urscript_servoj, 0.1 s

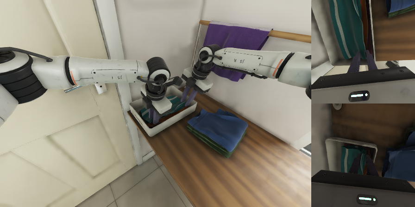R joints 98 25 -107 63 -74 72 -90, 618 -156 62, 11 15 -98, -81 -56 -18, 23. L joints 98 10 -100 86 -93 82 21, 503 9 61, 18 5 -98, -80 -57 -18, 23. Torso joints 271. Base. Head 0 42. Camera 154 0 467, 74 0 -67, 0 -100 0
servoj([1.7191, 0.4362, -1.8614, 1.1022, -1.2880, 1.2482, -1.5647]) # right
rq_move(209) # right
servoj([1.7034, 0.1775, -1.7435, 1.4963, -1.6225, 1.4359, 0.3626]) # left
rq_move(209) # left
set_torso([0.271])
set_base([0.000, 0.000, 0.0000])
set_head([0.0001, 0.7335])

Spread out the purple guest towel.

servoj([1.7346, 0.4239, -1.8614, 1.0845, -1.2746, 1.2952, -1.5697]) # right
servoj([1.7069, 0.1828, -1.7188, 1.4849, -1.5842, 1.4482, 0.3431]) # left
set_head([-0.0022, 0.7327])
